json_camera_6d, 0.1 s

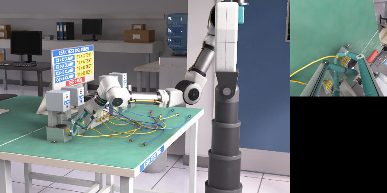R -324 167 1968, -61 71 35, -72 -68 14, 36, tips 0 53 154, 8 -5 197, -9 -6 197. Base. Camera 562, 0 -98 -18
{"arm": {"position": [-0.324, 0.167, 1.968], "rotation": [-0.339, 0.166, -0.926, -0.717, -0.682, 0.141], "gripper": 0.036, "thumb": [0.000, 0.053, 0.154], "index": [0.008, -0.005, 0.197], "middle": [-0.009, -0.006, 0.197]}, "base": [0.000, 0.000, 0.000]}

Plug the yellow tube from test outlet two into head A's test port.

{"arm": {"position": [-0.333, 0.164, 1.971], "rotation": [-0.338, 0.165, -0.927, -0.712, -0.689, 0.136], "gripper": 0.042, "thumb": [0.000, 0.053, 0.154], "index": [-0.014, -0.002, 0.190], "middle": [0.014, -0.004, 0.189]}, "base": [0.000, 0.000, 0.000]}
